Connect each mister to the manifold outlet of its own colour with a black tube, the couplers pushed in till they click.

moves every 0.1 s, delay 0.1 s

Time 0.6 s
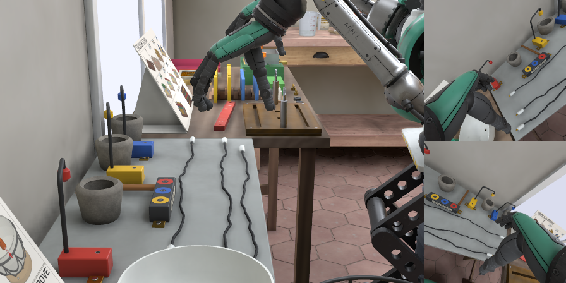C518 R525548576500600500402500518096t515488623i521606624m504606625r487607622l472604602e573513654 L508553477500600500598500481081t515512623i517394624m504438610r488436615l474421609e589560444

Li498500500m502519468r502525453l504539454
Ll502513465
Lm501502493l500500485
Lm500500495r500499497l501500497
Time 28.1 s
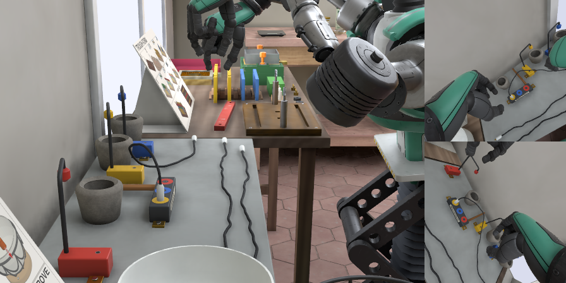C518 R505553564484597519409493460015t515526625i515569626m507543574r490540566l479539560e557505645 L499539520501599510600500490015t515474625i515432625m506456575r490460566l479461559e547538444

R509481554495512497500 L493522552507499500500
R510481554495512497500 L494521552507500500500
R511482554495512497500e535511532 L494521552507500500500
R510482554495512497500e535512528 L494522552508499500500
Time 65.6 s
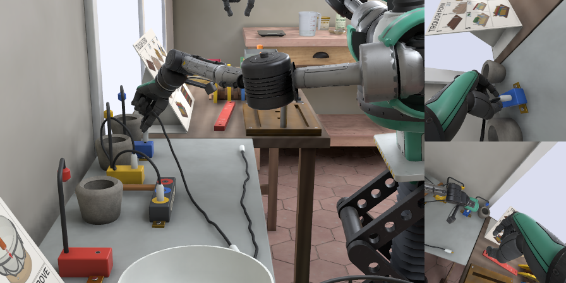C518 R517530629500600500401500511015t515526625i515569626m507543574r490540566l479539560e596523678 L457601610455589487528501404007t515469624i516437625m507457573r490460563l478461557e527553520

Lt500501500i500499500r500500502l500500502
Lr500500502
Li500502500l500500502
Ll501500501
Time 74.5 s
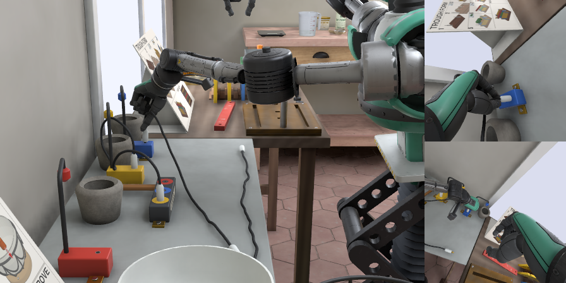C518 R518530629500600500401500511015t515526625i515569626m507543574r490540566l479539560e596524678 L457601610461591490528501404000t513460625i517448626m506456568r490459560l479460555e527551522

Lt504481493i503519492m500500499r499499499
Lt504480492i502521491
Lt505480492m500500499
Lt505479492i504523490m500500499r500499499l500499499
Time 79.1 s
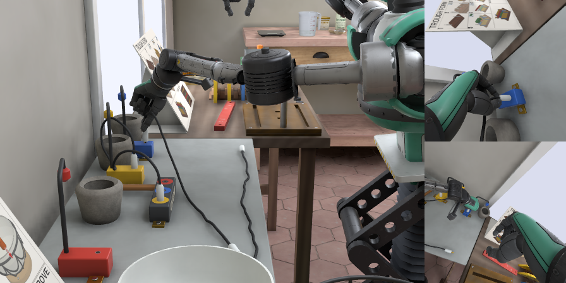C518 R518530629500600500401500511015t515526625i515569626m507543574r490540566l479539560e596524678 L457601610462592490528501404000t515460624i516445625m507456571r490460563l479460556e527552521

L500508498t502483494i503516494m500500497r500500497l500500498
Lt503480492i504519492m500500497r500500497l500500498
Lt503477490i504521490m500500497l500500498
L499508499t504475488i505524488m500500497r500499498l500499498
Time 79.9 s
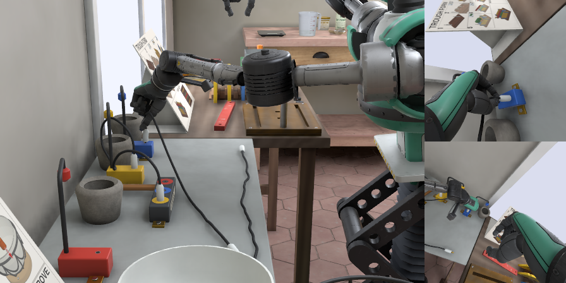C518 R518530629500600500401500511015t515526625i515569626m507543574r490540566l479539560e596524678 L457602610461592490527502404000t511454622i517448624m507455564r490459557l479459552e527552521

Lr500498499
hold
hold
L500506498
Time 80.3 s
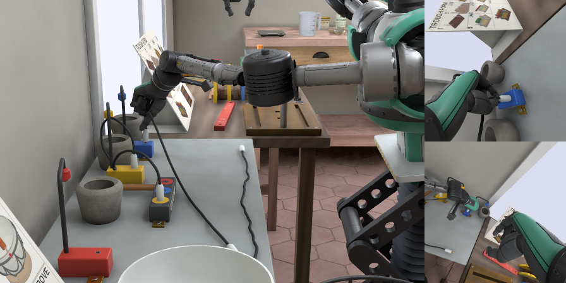C518 R518530629500600500401500511015t515526625i515569626m507543574r490540566l479539560e596524678 L457602610461592491527502404000t511454622i517447624m507455563r490457556l478458551e527552521

L499507498
L499509497
L500512497
L500515496
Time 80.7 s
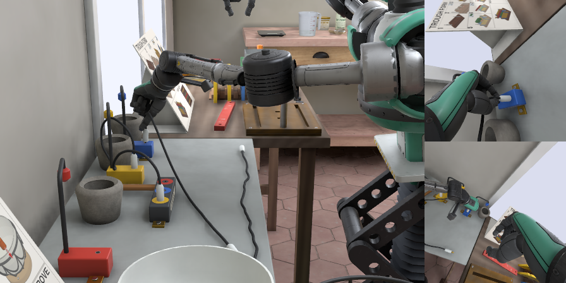C518 R518530629500600500401500511015t515526625i515569626m507543574r490540566l479539560e596524678 L457602610461592491527502404000t511454622i517448624m507455563r490457556l478458551e527552521

L500517496498500499500
L500517496
L500517496
hold
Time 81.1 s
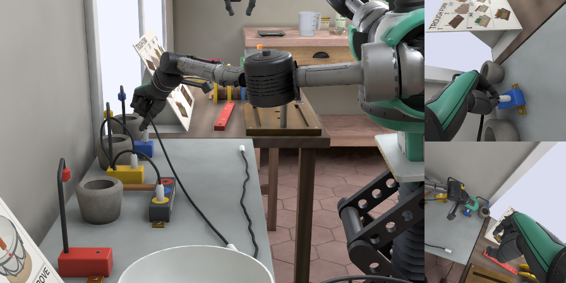C518 R518530629500600500401500511015t515526625i515569626m507543574r490540566l479539560e596524678 L457602610460591491527502404000t510454622i517447624m507455563r490457556l478458551e527553521

hold
hold
L500508498499500499500t508482491i504520490m500500501
L500501500500500500500t506496497i501508496m500500504r500501502l500500502
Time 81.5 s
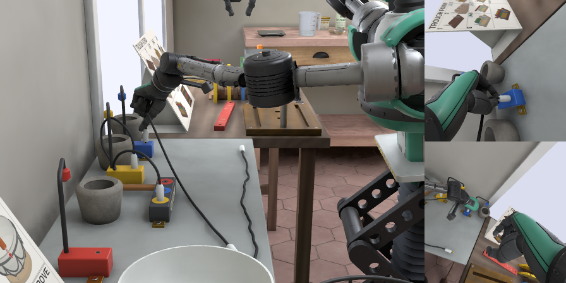C518 R518530629500600500401500511015t515526625i515569626m507543574r490540566l479539560e596524678 L457602610460591491527502404000t510454621i517447624m507455562r490457556l478458551e527553521

L501499500t505512502i499493501m500501509r500502507l501502503
L502499500499500499500t505517503i498488502m500501507r500502509l501503507
L504497500498500499500t505517503i498488502
L504496501498500499500t504514502i499492501m499500502r500500504l500501504
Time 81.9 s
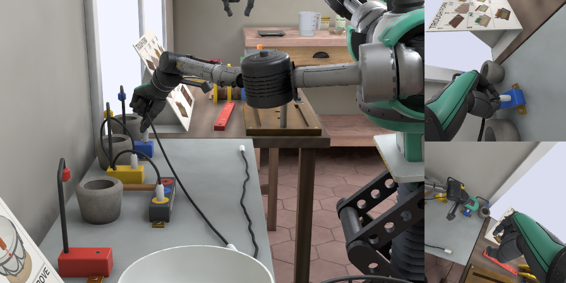C518 R517530629500600500401500511015t515526625i515569626m507543574r490540566l479539560e596524678 L457602610461591490527501404007t515469624i515438625m507456570r490460564l479461557e527552521

Lt501504500i500497500m499500502l500500502
Lt500499500
Lt499497500m500500502l500500501
Lm500500502
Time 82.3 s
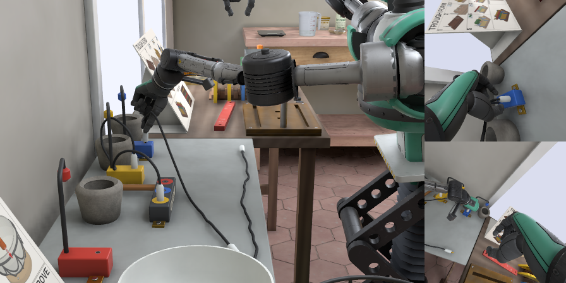C518 R517530629500600500401500511015t515526625i515569626m507543574r490540566l479539560e596524678 L458601610461592489527500404012t516472624i515435625m506456572r490459566l479461559e527552521

Lt499497500i499502500m500500502
L502499499t500495500i500504500
L503499499t500495500
Lt500495500i501505500
Lt500495500i501505500
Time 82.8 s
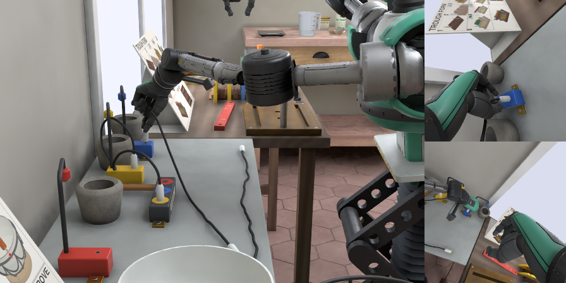C518 R518530629500600500401500511015t515526625i515569626m507543574r490540566l479539560e596524678 L458601610461591489527500404005t515467625i515438625m506456574r490459566l478461559e527552521

Lt499496500
Lt500495500i500505500
Lt500495500i500505500
Lt500498499i500502499
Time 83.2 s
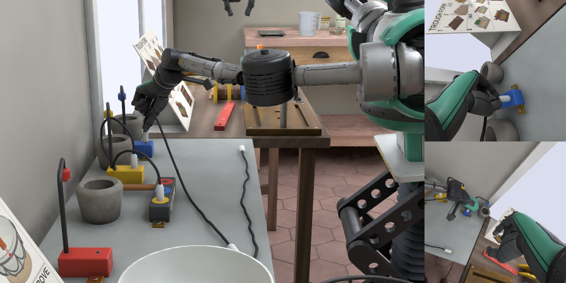C518 R518530629500600500401500511015t515526625i515569626m507543574r490540566l479539560e596524678 L458601610461592489527500404000t515463625i516443626m506456574r490459566l478461559e527552521

L500501499t501490497i502509497m500500499r500500499l500500499
L500504499t501489497i502510497m500500498r500500498l500499498
L500506499m500500497r500500497
L500508499
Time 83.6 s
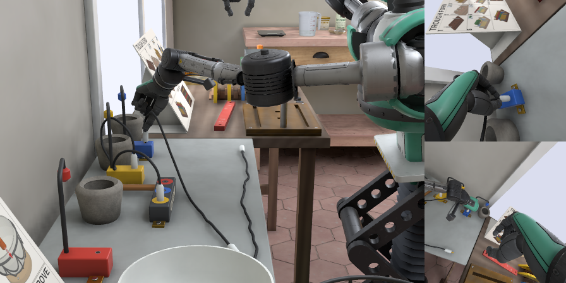C518 R518530629500600500401500511015t515526625i515569626m507543574r490540566l479539560e596524678 L458601610461591490527501404000t515462625i516444626m506456573r490459565l478461558e527552520

L499511498t501491497m500500498l501500499
hold
hold
hold
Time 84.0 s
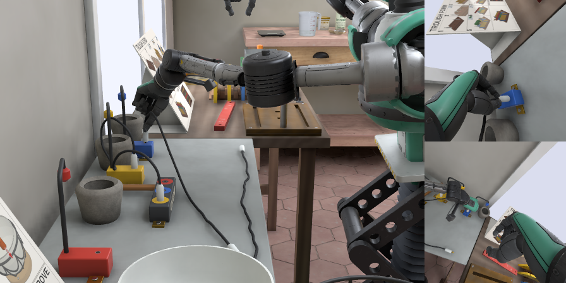C518 R518530629500600500401500511015t515526625i515569626m507543574r490540566l479539560e596524678 L459601610460591490527501404000t514461625i516443626m506456570r490460563l479460557e527552520

L498512498
L497514498
L496516497
L496517497
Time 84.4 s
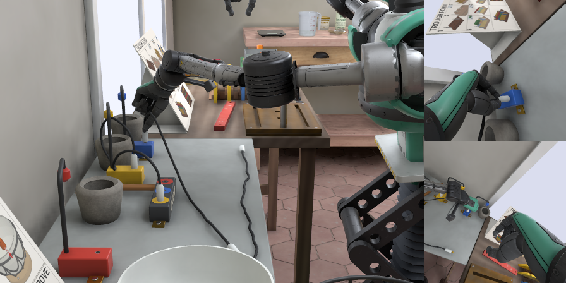C518 R518530629500600500401500511015t515526625i515569626m507543574r490540566l479539560e596524678 L458602610460591490527501404000t512462624i516443626m506456570r490460563l479460557e527553520

L497517497499500498500
hold
hold
L498508497e500498501
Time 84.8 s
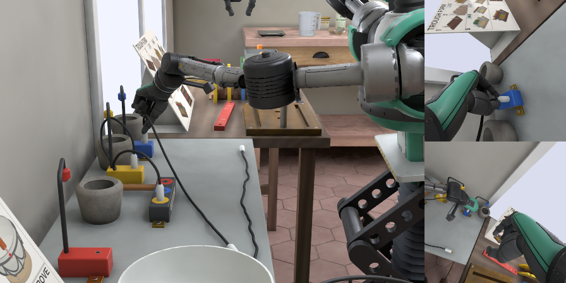C518 R518530629500600500401500511015t515526625i515569626m507543574r490540566l479539560e596524678 L458603610461591491526502404000t512461624i516443626m506456570r490460563l479460557e527553521

L499504499
L499500500
L500497500
L500497500
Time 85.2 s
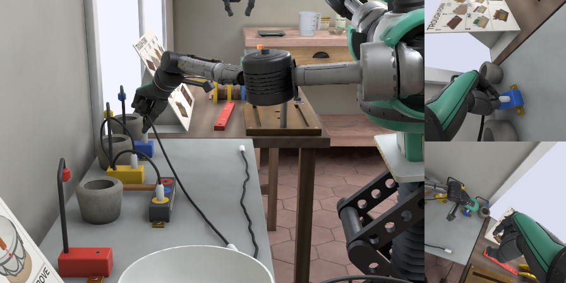C518 R517531629500600500401500511015t515526625i515569626m507543574r490540566l479539560e596524678 L458602610462592490527500404000t513462624i517443626m506456570r490460563l479460557e527552521

hold
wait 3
Lr500500499
L501498500m500500499l500500499
L502497500
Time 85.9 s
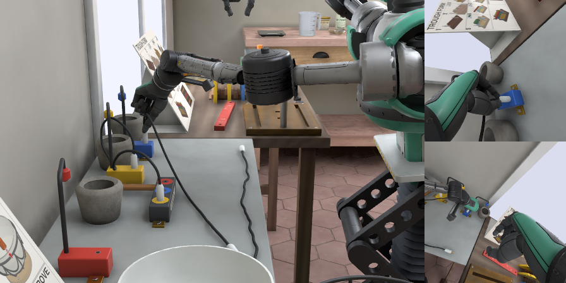C518 R517530629500600500401500511015t515526625i515569626m507543574r490540566l479539560e596524678 L458602610462592490527500404000t514462625i517444626m506456570r490460563l479460557e527551521

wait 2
Lm500500499r500499499
Ll500500499
Lt502493498i501507497
Lt501501499i499500499m500500502r500500502l500500501
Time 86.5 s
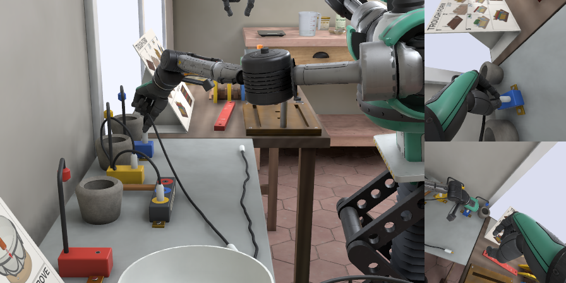C518 R517530629500600500401500511015t515526625i515569626m507543574r490540566l479539560e596524678 L458602610462592490527500404000t514462625i517444626m506456569r490459561l479460555e527551521

Lt501509500i499491500r500502503
Lt501512500i499488500m500499503r500501505
Lt500512500i499489500m500500502r500500502l500500502
L500501499t500506500m500500502r500500502
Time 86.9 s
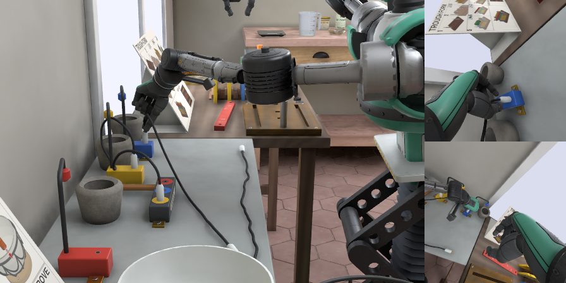C518 R518530629500600500401500511015t515526625i515569626m507543574r490540566l479539560e596524678 L458601611461592490527500404013t515472625i516434626m506456572r490460565l478460557e527551521

Ll500500502
Lm500500502
L506496502l501501501
L516488505
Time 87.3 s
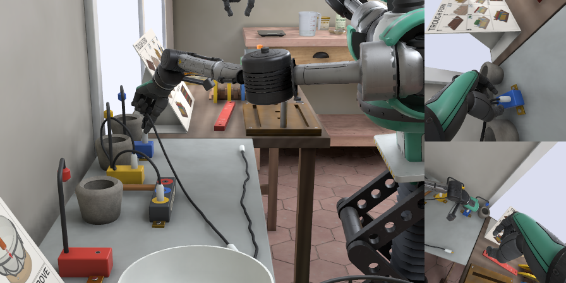C518 R517530629500600500401500511015t515526625i515569626m507543574r490540566l479539560e596524678 L459601611462592490527500404016t515474624i515432625m506456574r491460566l479461559e527551521

L527477509
L536469511500499499500
L539462512501496499500
L539458512502492498500
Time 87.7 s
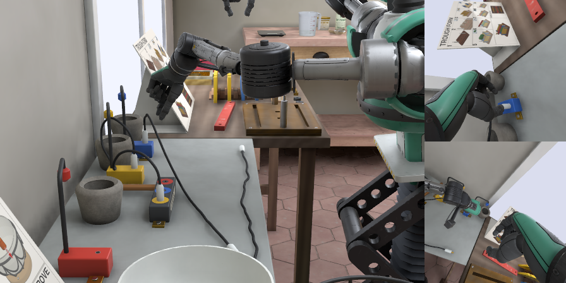C518 R517530629500600500401500511015t515526625i515569626m507543574r490540566l479539560e596524678 L470591614462592490528500404016t515474624i515432625m506456574r491460566l479461559e525547518

L537456507503488497500e500473499
L535455500504487496500e500469496
L530458486504487496500e499471484
L524463470504487496500e497479473
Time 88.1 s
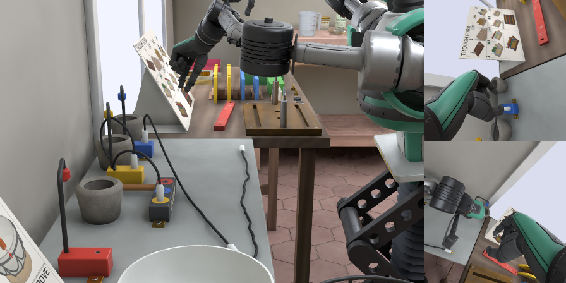C518 R518530629500600500401500511015t515526625i515569626m507543574r490540566l479539560e596524678 L487572614468594488545504411016t515474624i515432625m506456574r491460566l479461559e525534514

L517469456503487496500e497484462
L511476449503487496500e498490457
R498498493 L507479446503487496500e501491453
R496497481498499500500 L506482445503487496500
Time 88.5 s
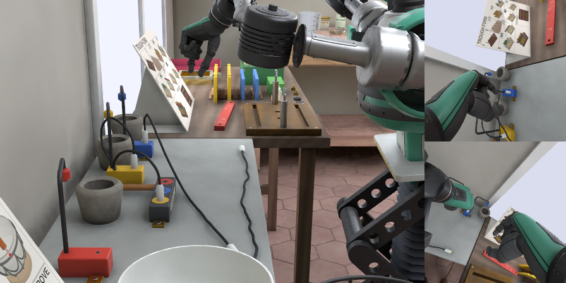C518 R517530628500600500401500511015t515526625i515569626m507543574r490540566l479539560e596523678 L492561595475596488561506421016t515474624i515432625m506456574r491460566l479461559e524529497

R494494467496498500500 L506482444503487496500
R492492456495498499500e480478487 L506483444503487495500
R490491449495498499500 L505482444503488495500
R490490447494498500500 L505482444503488496500e515496456
